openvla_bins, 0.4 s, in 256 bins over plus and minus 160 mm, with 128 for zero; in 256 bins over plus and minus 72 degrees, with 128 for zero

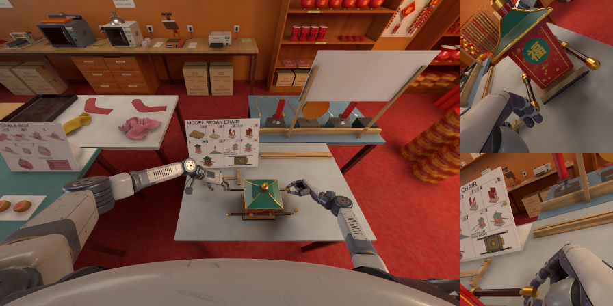R 307 188 791, -86 25 45, 9 -78 62, 2, tips 15 35 124, 16 59 125, 7 45 62, -10 43 56, -22 42 51. L -59 185 801, 14 62 77, -99 9 11, 51, tips 15 -13 124, 24 -78 125, 6 -80 125, -10 -40 66, -21 -39 59. Base. Head 0 51. Camera 1612, 0 -63 -78

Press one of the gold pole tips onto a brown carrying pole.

125 128 129 128 128 128 0 128 128 128 128 128 128 128 128 128 128 128 128 128 128 128 129 128 128 128 128 128 140 128 128 128 128 127 128 128 128 128 128 128 128 128 128 128 128 128 128 128 128
